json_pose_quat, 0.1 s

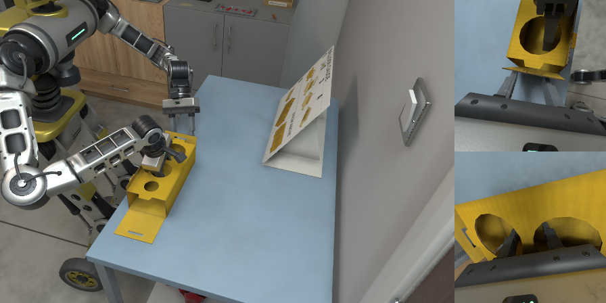R 388 -160 823, 6 34 -94, -8 -94 -34, 48. L 418 -46 864, 18 -57 -81, -96 10 -28, 51. Base. Camera 637 -871 1537, -7 76 -65, 99 14 6
{"right": {"position": [0.388, -0.160, 0.823], "rotation": [0.173, -0.984, 0.047, -0.024], "gripper": 0.048}, "left": {"position": [0.418, -0.046, 0.864], "rotation": [0.119, 0.607, -0.731, 0.288], "gripper": 0.051}, "base": [0.000, 0.000, 0.000]}

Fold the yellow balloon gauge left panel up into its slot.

{"right": {"position": [0.388, -0.160, 0.811], "rotation": [0.179, -0.982, 0.047, -0.022], "gripper": 0.050}, "left": {"position": [0.418, -0.057, 0.863], "rotation": [0.123, 0.601, -0.736, 0.287]}}
